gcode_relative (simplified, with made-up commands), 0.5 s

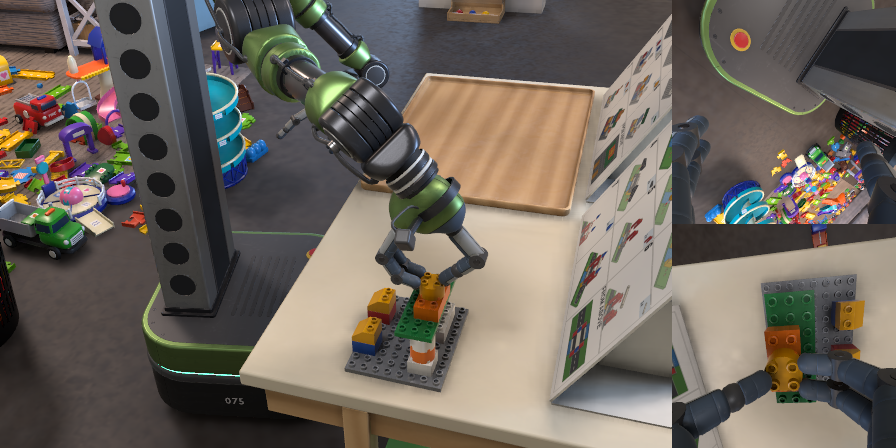R 483 -730 855, 6 -3 -100, -98 21 -7, 20, tips 0 -18 127, 12 19 131, -12 18 131. L 142 210 557, -50 -10 -86, -74 -47 48, 126, tips 0 75 145, 12 -74 147, -12 -74 147. Base. Camera 505 -1519 1478, -14 82 -56, 99 13 -6

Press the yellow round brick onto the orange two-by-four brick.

T1 G91 G1 X-0.3 Y0.1 Z9.8 A0.0 B0.0 C0.0 S30.9
T1 M100 (thumb) 0.0 -17.8 5.2
T1 M100 (index) 0.0 16.1 4.2
T1 M100 (middle) 0.0 15.6 3.8
